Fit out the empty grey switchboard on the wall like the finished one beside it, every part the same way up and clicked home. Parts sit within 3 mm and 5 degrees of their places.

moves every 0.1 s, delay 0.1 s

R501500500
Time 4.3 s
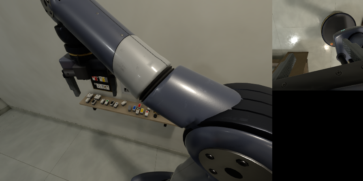C540 R469558315499600500600501501110e531530265

B500503499
B501510496
B502520492
B504530488
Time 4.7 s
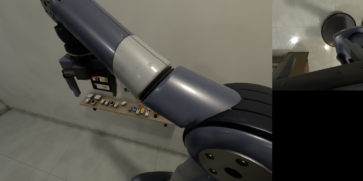C540 R469558315499600500600501502110e531530265

R499500500 B505539484
B506547481
B506554478
B507559476
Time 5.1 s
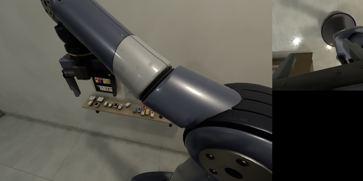C540 R469558315499600500600501502110e533530265

B508564473
B509566472
B509568472
B509567473
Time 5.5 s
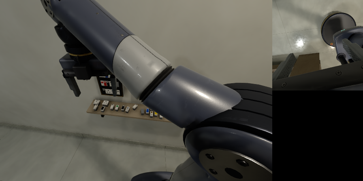C540 R469558315499600500600501501110e535530265

B509567473
B508564474
B507558476
B507552478
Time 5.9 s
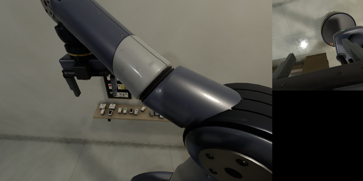C540 R469558315499600500600501501110e534530265

B506545481
B505537485
B503528488
B502519492
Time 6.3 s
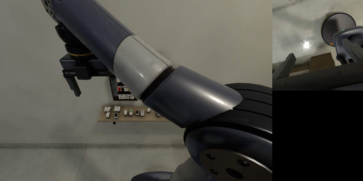C540 R469558315499600500600501501110e533529265

hold
hold
hold
hold
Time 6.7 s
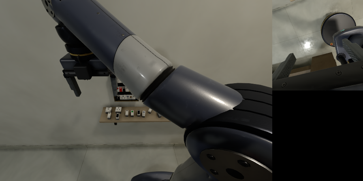C540 R469558315499600500600501501110e531530265

hold
hold
hold
hold
R501504500e500504500
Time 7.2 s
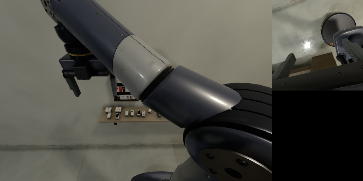C540 R469558315499600500600501501110e531530265

R501511500e500512500
R501518500e500519500
R501519500e500521500
R501516500e500518500
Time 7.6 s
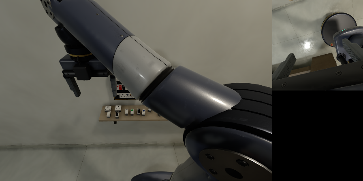C540 R469559315499600500600501501110e531528265

R502509500e500510500
hold
hold
hold
hold
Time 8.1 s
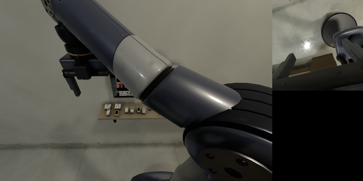C540 R469558315499600500600501501110e531530265

R505506505503500500500
R510512510506500500500
R513513512510499500500
R513513512514499500500
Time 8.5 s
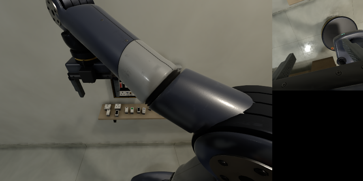C540 R471562318499600506600501502110e533529264

R513514513518500500500
R513515513520499500500
R513516514520499500500
R514516514520499500500
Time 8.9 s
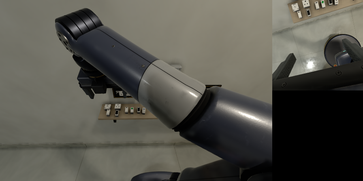C540 R476568324499595532600500503110e542529257

R514516514519499500500
R513515514519499500500
R512515513518500500500
R511514512516500500500
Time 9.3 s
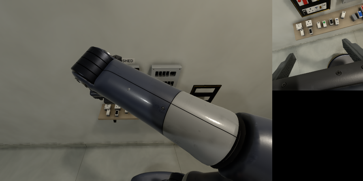C540 R482575330499582558600499503110e552530250

R511513511511499500500
R510512510507499500500
R507507506
hold
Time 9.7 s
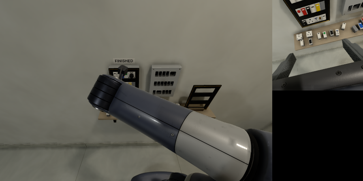C540 R486581335499572569600498503110e556531247

hold
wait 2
R501500501
hold
hold
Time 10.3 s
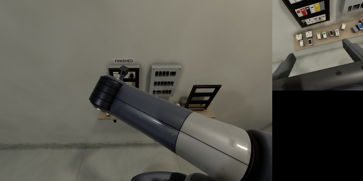C540 R486581335499572569600498503110e557531247

hold
R508502506
R516504512501500499460
R525507515501499498460
R533510516502499496460
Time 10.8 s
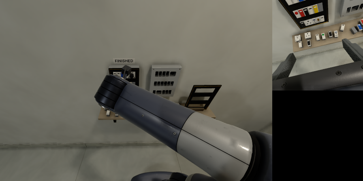C540 R489582338499572570600497503107e556532246

R541513516504498493460
R544514515505497490460
R547515515507495489467
R546515514509493489500
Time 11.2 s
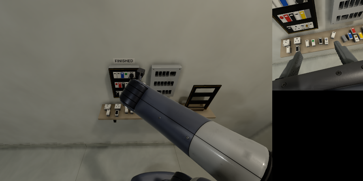C540 R506587344504568573599488506071e557533238

R544514512509492488500
R542513511508492487500
R540513511507492486500
R539513511506493486500
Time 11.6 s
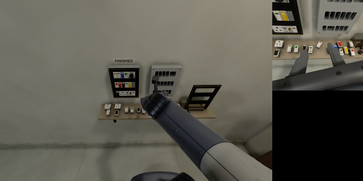C540 R525593350506557582594469514047e552535228

R541514512505493485500
R540514511504494485500
R537512510503495486500
R533510509503496487500
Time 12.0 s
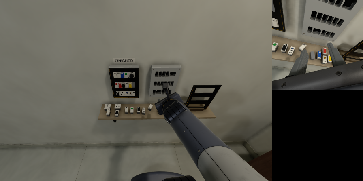C540 R542599355509549587583448520047e541534228

R531508508503496488500
R527508507502496490500
R524507506501497492500
R522506505501497493500
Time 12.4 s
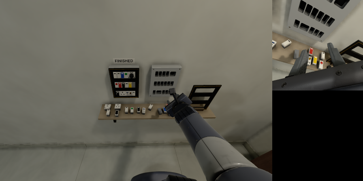C540 R555604359512543589571433523047e535532237

R526507507502496492500
R535510510503495488500
R542513512504494486500
R544514513505493486500
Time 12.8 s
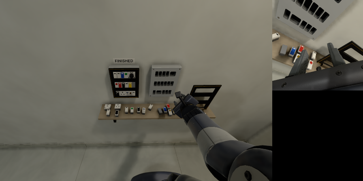C540 R567607362512540591559423525047e535530249

R542513513506493486500
R540512512507493486500
R535510511509493487500
R530509509511494487500
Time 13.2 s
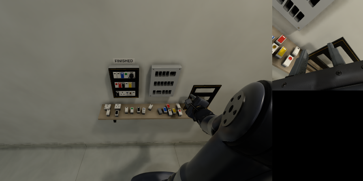C540 R585613367510530595538411524047e547530270

R528509509512495487500
R527508509511496488500
R530509511511496488500
R534510513510496488500
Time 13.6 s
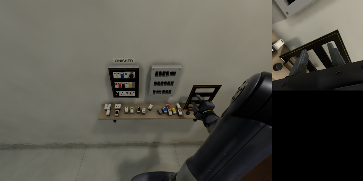C540 R598617371506513599518402511047e565537284

R537512516507496489500
R535512517505497492500
R529509517503498495500
R520506516
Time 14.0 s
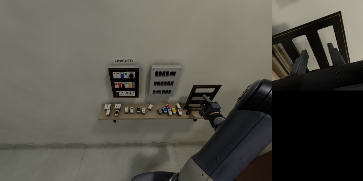C540 R613622378501501600502400501047e581548294

R511503512
R504501507
hold
hold
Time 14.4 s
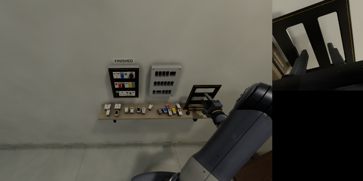C540 R619624383500500600500400500047e585552297

hold
R500500499
R500499501
R501498507501499499500
R502498511502498499500
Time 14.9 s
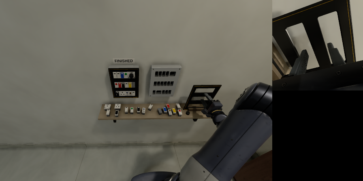C540 R619624384500500600500400500047e585552297

R501499510
R500499508
R499499505
R500499502
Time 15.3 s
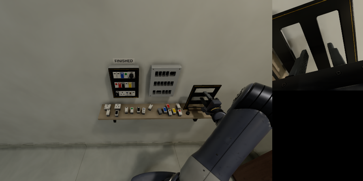C540 R620624388498499600500400499047e586554300

R500499500
hold
R500500500500500500474
hold
R499499499
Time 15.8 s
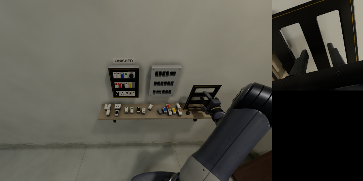C540 R620624389499499600500400499041e586554300

R499499499
hold
hold
hold
R500500500500500500490
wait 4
R500496499
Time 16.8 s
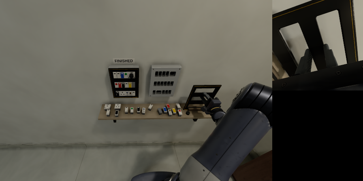C540 R620624388499499600500400499028e586554300

R500491499
R499484500
R498479500
R491475499
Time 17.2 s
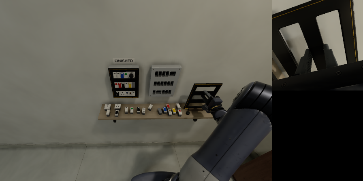C540 R620619388499499600500400499028e584552298

R482472498
R468474498
R457477498
R451481498500500500500
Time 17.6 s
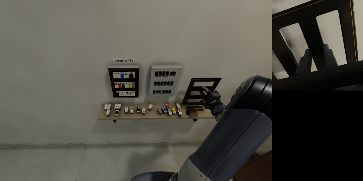C540 R610609388499499600500400499028e575544294

R449484498
R449487498
R449488498499500500500
R449489498
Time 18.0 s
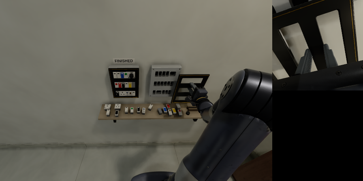C540 R588602388499499600500400499028e560536288

R447489499
R448491500500500499500
R449491501
R456492503
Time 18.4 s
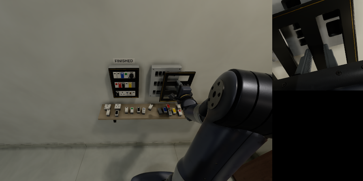C540 R565598388500500600500400500028e548532281

R463493505
R473496507
R482497508
R492498505
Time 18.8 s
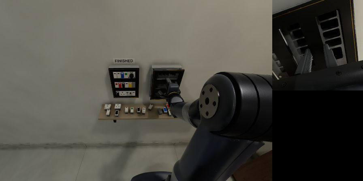C540 R550596390499500600500400500028e542531278

R498499501
hold
hold
R501499505
R502498509
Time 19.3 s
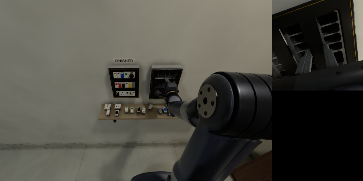C540 R549596391499500600500400500028e542531279

R501499508
R501499506
R500499506
R500499507
